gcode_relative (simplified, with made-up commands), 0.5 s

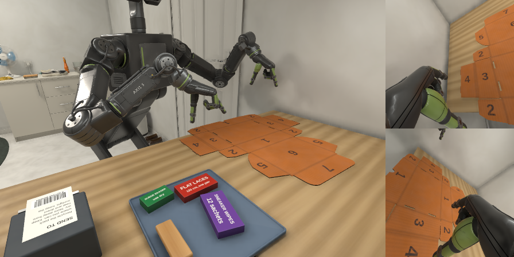R 435 -113 118, 18 8 -98, 66 72 18, 72, tips 15 -12 123, 16 105 124, 6 43 75, -10 40 66, -21 39 60. L 499 314 163, 0 0 -100, -100 0 0, 72, tips 15 12 123, 15 -105 124, 6 -44 75, -9 -40 67, -21 -39 60. Base. Camera 773 -715 349, -52 77 -38, 84 55 -3

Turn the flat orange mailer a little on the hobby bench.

T1 G91 G1 X-0.5 Y-0.5 Z0.2 A0.0 B0.0 C0.0 S71.5
T2 G91 G1 X-0.5 Y-0.5 Z0.5 A0.1 B0.1 C0.0 S72.1
M100 (base) 71.7 -57.8 6.9
